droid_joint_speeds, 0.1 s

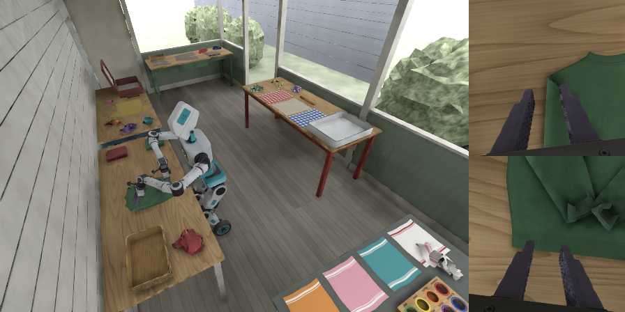R joints 109 -4 -101 93 -73 80 -86, 354 83 109, 4 -5 -100, 0 -100 5, 36. L joints 91 35 -90 88 70 -70 58, 638 158 111, 48 -7 -87, 1 -100 9, 36. Torso joints 303. Base. Camera 387 1572 1506, -32 -70 -64, -89 45 -5

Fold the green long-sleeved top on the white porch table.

[-0.25, -0.64, -0.21, -0.68, 0.04, -0.08, -0.08, 0.72, -0.30, -0.20, -0.06, -0.33, -0.45, 0.55, 0.14, 0.72, -0.001, 0.000, 0.000, 0.00]
